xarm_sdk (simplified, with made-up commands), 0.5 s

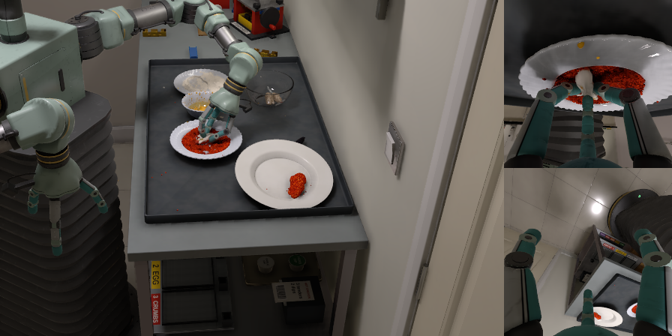R 417 -320 229, 0 0 -100, -50 86 0, 142, tips 0 -82 147, 71 41 147, -71 41 147. L 357 352 35, -28 -44 -85, 96 -7 -28, 16, tips 0 17 147, 14 -12 147, -11 -7 145. Base. Camera 1189 -1067 1108, -35 73 -59, 89 46 3
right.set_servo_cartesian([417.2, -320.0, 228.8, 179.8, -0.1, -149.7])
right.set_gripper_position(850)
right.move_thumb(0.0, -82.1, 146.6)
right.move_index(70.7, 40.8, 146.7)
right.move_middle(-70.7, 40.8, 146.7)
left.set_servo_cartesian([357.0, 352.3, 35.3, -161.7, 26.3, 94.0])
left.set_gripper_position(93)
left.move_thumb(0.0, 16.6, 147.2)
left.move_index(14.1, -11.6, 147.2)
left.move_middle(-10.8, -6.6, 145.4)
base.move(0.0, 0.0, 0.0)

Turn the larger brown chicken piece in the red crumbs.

right.set_servo_cartesian([416.4, -320.1, 229.2, 179.8, 0.0, -149.7])
right.move_thumb(0.0, -82.6, 146.6)
left.set_servo_cartesian([363.3, 359.0, 51.9, -187.0, -14.4, 115.7])
left.set_gripper_position(2)
left.move_thumb(0.0, 11.0, 144.6)
left.move_index(8.7, -5.2, 144.0)
left.move_middle(-8.9, -5.4, 144.3)
base.move(0.0, -0.2, 0.0)
